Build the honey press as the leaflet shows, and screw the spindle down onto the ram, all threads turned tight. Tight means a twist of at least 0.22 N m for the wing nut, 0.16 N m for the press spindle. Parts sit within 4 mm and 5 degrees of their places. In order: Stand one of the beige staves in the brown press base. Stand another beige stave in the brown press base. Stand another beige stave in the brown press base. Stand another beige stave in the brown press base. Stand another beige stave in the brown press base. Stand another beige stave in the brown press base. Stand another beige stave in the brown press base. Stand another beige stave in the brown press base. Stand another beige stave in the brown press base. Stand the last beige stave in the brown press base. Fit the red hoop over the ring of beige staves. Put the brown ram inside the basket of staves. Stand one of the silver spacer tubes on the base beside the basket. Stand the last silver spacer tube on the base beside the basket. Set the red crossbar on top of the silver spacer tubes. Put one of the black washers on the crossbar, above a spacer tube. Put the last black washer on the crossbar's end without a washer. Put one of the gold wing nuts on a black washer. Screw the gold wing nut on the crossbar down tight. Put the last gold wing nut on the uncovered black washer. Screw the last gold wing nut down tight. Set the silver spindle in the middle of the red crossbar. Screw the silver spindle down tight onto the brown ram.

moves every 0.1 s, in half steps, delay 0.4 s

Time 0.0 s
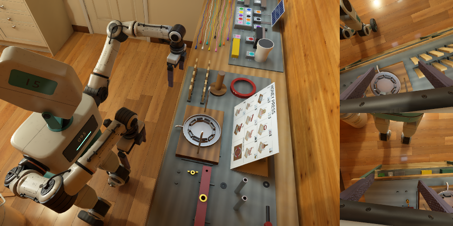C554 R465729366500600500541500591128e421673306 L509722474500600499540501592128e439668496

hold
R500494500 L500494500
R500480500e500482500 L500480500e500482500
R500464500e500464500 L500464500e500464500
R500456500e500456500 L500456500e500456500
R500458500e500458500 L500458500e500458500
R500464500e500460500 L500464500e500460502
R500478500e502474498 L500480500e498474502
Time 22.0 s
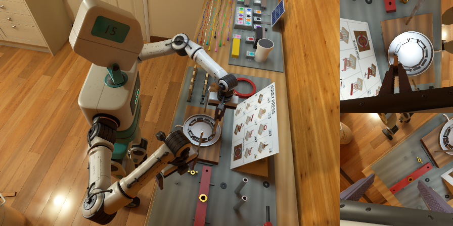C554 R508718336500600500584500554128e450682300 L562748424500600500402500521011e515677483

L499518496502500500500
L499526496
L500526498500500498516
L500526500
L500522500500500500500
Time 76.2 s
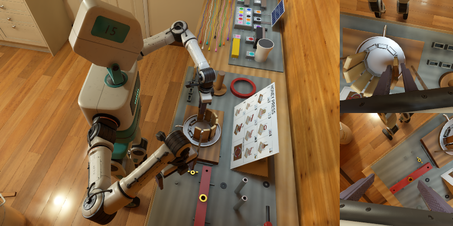C554 R508718336500600500584500554128e450682300 L544757445500600500489500599027e514680513

L500472500
L500450502500494500500
L498434509500486500500
L492430528500478500500
L487438552500472500500
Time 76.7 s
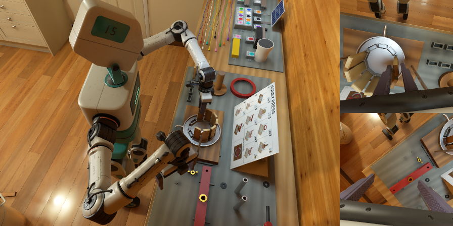C554 R508718336500600500584500554128e450682300 L544755445500600500489500599027e514679513

L484454575500468500500e463476562
L482470590500466500500e457486573
L483486596500466502500e455500580
L486498600500466502500e454510576
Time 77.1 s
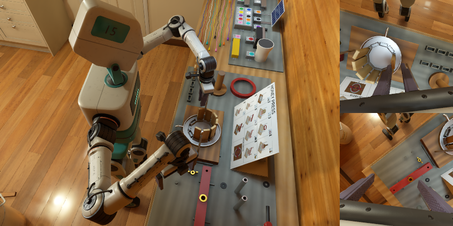C554 R508718336500600500584500554128e450682300 L543743448500600500479500598027e510674516

L488506601502464502500e453516572
L490512601502464502500e452522568
L494516600500466500500e451526562
L496520599500466500500
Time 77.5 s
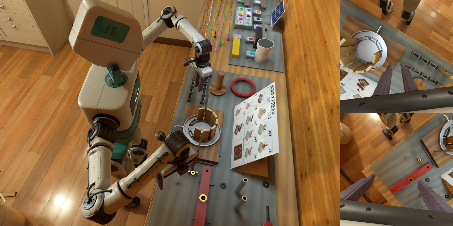C554 R508718336500600500584500554128e450682300 L539735469501600499452501588027e501671532

L498522599502466502500
L501524596502466502500
L504528598502464502500
L506530597502464500500
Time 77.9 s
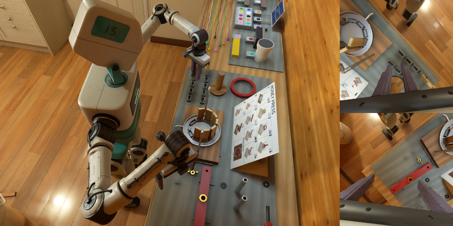C554 R508718336500600500584500554128e450682300 L537738492501600499430501572027e489676548

L510530596502466500500e461528527
L513532593500466500500e469522519
L515530585500468500500
L515530575502472500500
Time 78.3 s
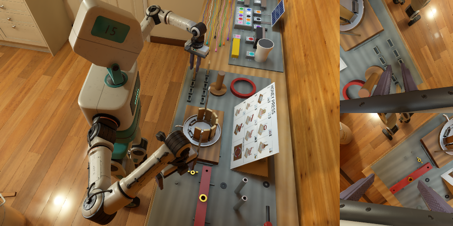C554 R508718336500600500584500554128e450682300 L537743511500600500415500553027e479684558

L513528548502482500500
L510524524502490500500
L504522509
L500520502
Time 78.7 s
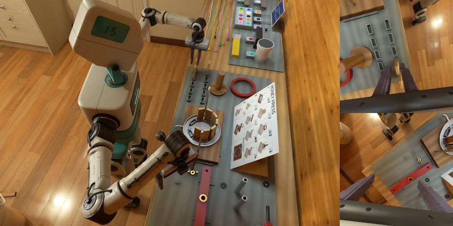C554 R508718336500600500584500554128e450682300 L540751533500600499404500527027e471691563

L500512500
hold
hold
hold
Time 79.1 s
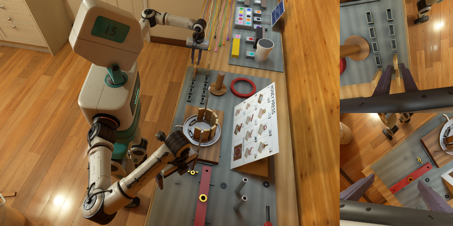C554 R508718336500600500584500554128e450682300 L541756539500600500402500520027e471693564

L500508498
L502518498500500500494
L503530497
L503538497
L502534498
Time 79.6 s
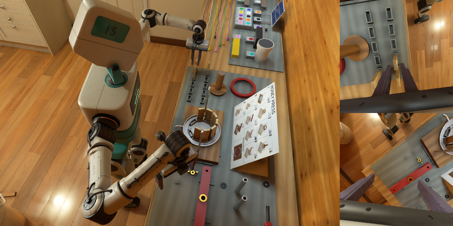C554 R508718336500600500584500554128e450682300 L541757539500600500402500520027e470693564

L502522500
L500512500
hold
hold
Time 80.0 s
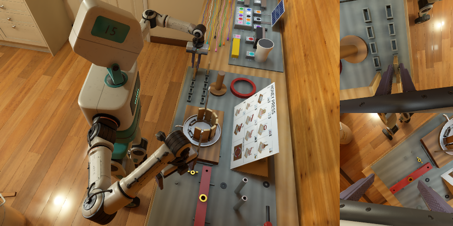C554 R508718336500600500584500554128e450682300 L542764538500600500402500520021e471694564

L500498500500500500479
hold
hold
hold
L500498500
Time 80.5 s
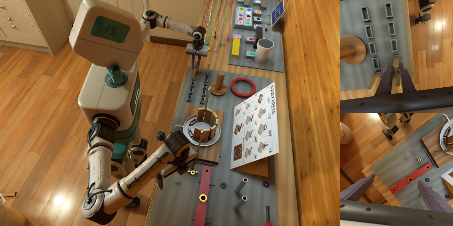C554 R508718336500600500584500554128e450682300 L542767538500600500402500520021e471695564

L500488500
L500474500
L502458498
L499452488500498500500
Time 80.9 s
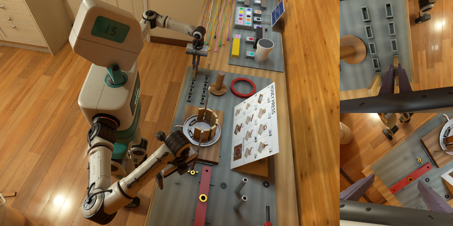C554 R508718336500600500584500554128e450682300 L542767538500600500402500520011e471695564

L495462460500494500500e512476491
L492476430500490500500
L489484408500486500500
L487486398498484500500
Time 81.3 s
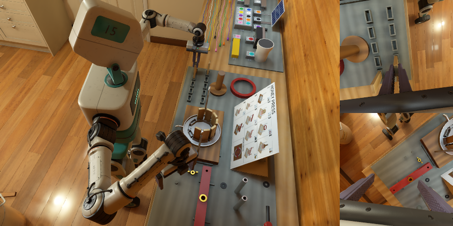C554 R508718336500600500584500554128e450682300 L542760537500600500402500520011e471694564

L488486394498484500500
L488486394498484500500
L488488394498484500500e546464459
L488488394498484500500e547460452
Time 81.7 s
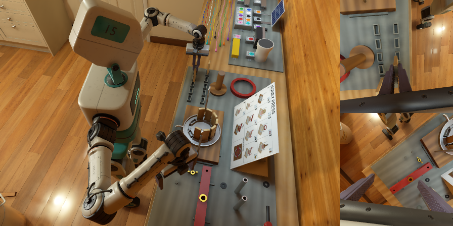C554 R508718336500600500584500554128e450682300 L540754521500600501401500511011e475689561

L489488396500484500500
L489488396498484500500
L488488394498484500500
L490488394498484500500e545468428
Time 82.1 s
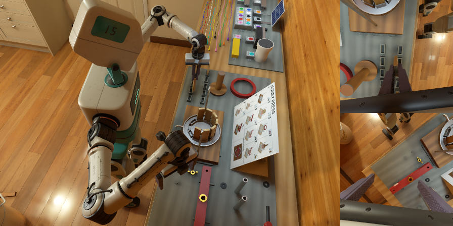C554 R508718336500600500584500554128e450682300 L538752500500600500400500500011e485683554

L490490394498482498500e540468423
L488490394498484498500e537472418
L489490396498484500500
L491490395500484500500
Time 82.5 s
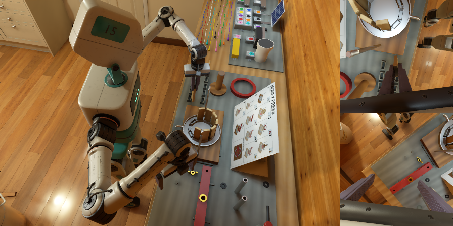C554 R508718336500600500584500554128e450682300 L535749477500600501401500488011e497675540

L490492394500484500500
L491492395498484498500
L490494402498486498500
L492496412498486498500e506492419
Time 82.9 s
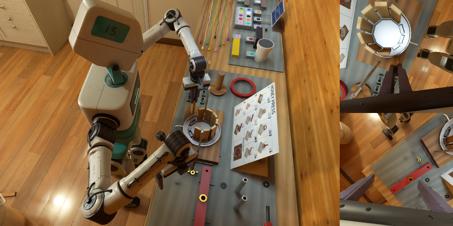C554 R508718336500600500584500554128e450682300 L533747450499600500404499474011e506669522

L494504438498490500500
L496510466
L499518486500498500500
L501520496
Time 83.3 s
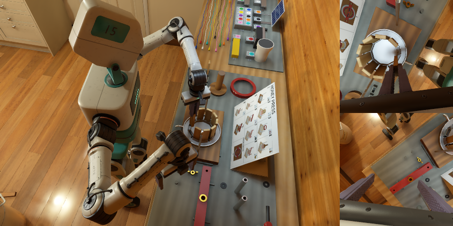C554 R508718336500600500584500554128e450682300 L531745427500600501407500463011e511667501

L500514500
hold
hold
hold
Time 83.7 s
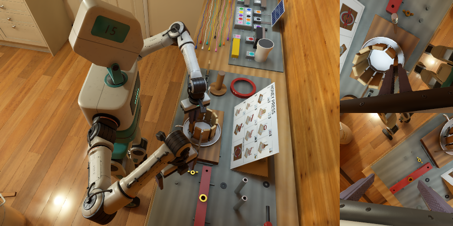C554 R508718336500600500584500554128e450682300 L530747420500600500409500459011e511667492

L502508500
L502516500
L502524500
L500526500500500498516
L500524500
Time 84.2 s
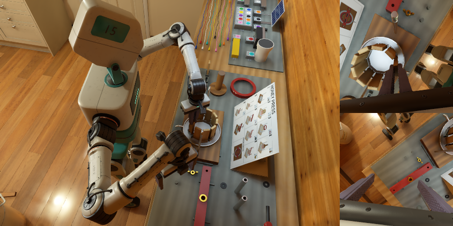C554 R508718336500600500584500554128e450682300 L530749420500600500409500459011e512668492

L500520500
L502512500
L500504500
hold
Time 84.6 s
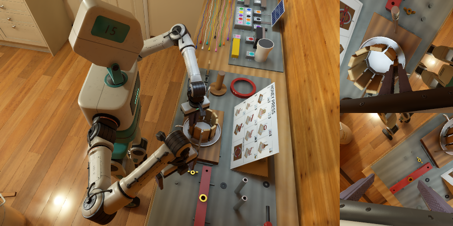C554 R508718336500600500584500554128e450682300 L531753420500600500409500459011e513670491

hold
hold
hold
L500488500
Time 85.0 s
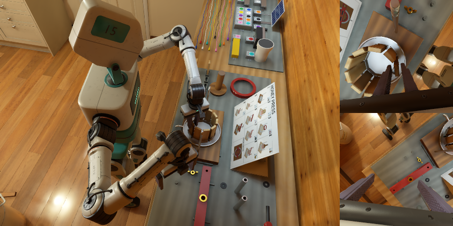C554 R508718336500600500584500554128e450682300 L531757420500600500409500459027e513671491

L500472502
L501458506500502500500
L501456514
L507468541500506502500
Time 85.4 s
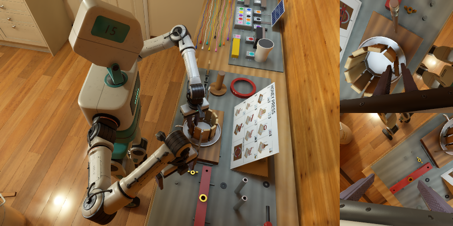C554 R508718336500600500584500554128e450682300 L531757420500600500409500459027e513671491

L514486573500510502500e491494568
L519496594500512500500e487498585
L522498604500514500500e484506592
L524500605500516500500e482512590
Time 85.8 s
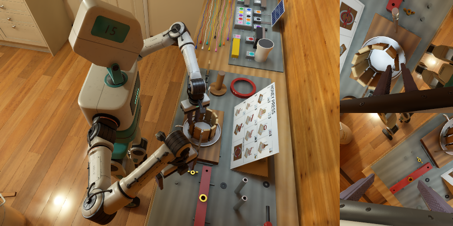C554 R508718336500600500584500554128e450682300 L531749422501600500408501460027e512668494

L526502607502516502500e478516585
L526502607502514502500e475518580
L526502605500514500500e470520576
L528504604500514500500e468522569
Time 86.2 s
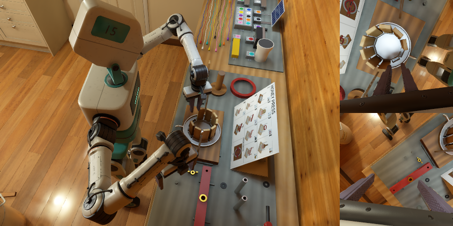C554 R508718336500600500584500554128e450682300 L535747441500600499405500468027e509668511

L530504604502514500500e467524563
L530504604502514500500e469524554
L530506604502514500500e468524550
L530506604502516500500e469522544
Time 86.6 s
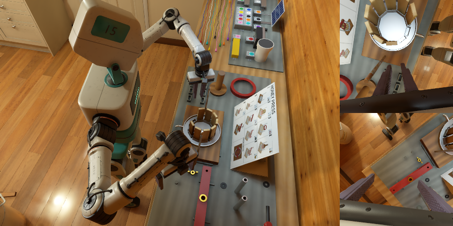C554 R508718336500600500584500554128e450682300 L540747465500600499402500480027e503672530

L530506604502516502500e472522537
L532506604502514500500e476520530
L531508602502514500500e476520528
L532508604502514500500e482518520
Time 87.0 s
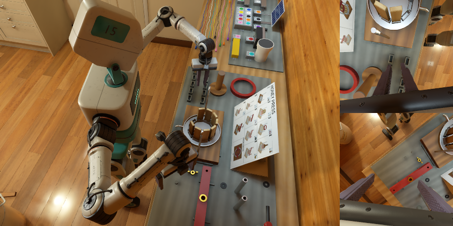C554 R508718336500600500584500554128e450682300 L547748488500600499400500490027e495678544

L534508603500516500500e489518515
L534508603502516500500e494514510
L533510601502514500500e499512504
L532510595502514500500e504512499
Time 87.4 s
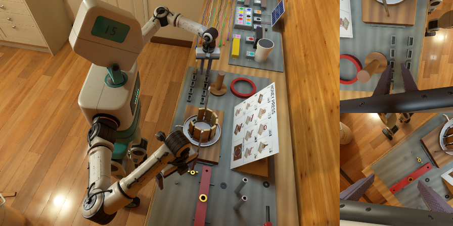C554 R508718336500600500584500554128e450682300 L553749511500600500400500502027e489683551

L530512586502514500500e511508493
L522514561502510500500
L514516536
L507520515502502498500
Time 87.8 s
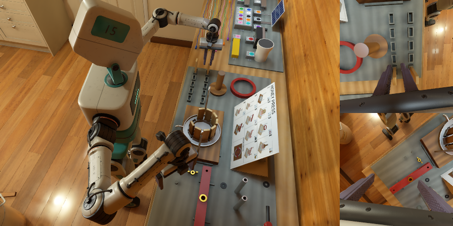C554 R508718336500600500584500554128e450682300 L560751535500600499401500513027e488686553

L502520502
L500512498
L500504500
hold
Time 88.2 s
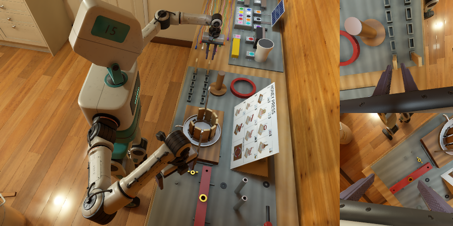C554 R508718336500600500584500554128e450682300 L565755549499600500402499520027e490688552

hold
L502508500
L503518497500500500494
L505530497
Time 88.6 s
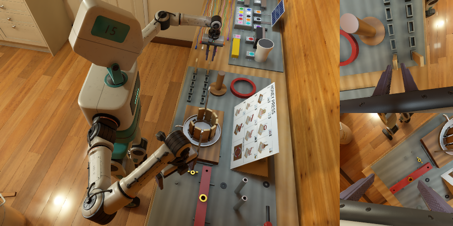C554 R508718336500600500584500554128e450682300 L565758549500600500402500521027e490689552

L505538497500498500500
L502534498
L500524500
hold
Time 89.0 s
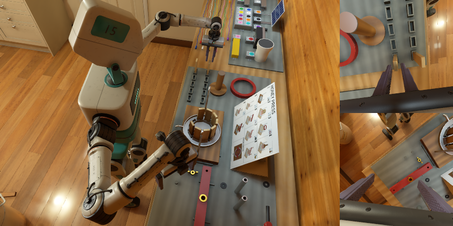C554 R508718336500600500584500554128e450682300 L566760549500600500402500521027e490690552

L500502500
L500500500500500500479
hold
L500500500
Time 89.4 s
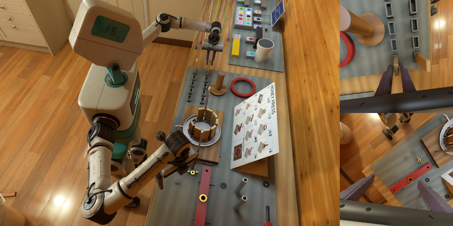C554 R508718336500600500584500554128e450682300 L566766549500600500402500520021e491692552

hold
L500498500
L500486500
L502470498
L499446494
L495426487
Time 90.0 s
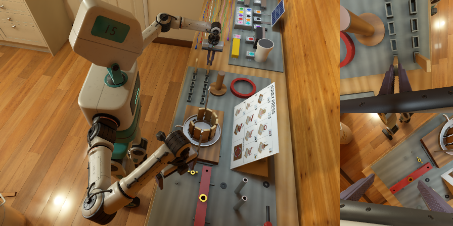C554 R508718336500600500584500554128e450682300 L566767549500600500402500520011e491692552

L488420466
L482424440e493464495
L476436421e494464493
L472448412
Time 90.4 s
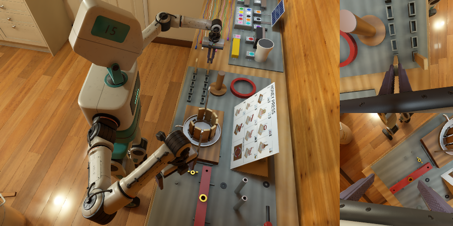C554 R508718336500600500584500554128e450682300 L566760548500600500402500520011e491690552

L471458408
L470464404
L470470402498504500500
L469472400498508500500e512474479
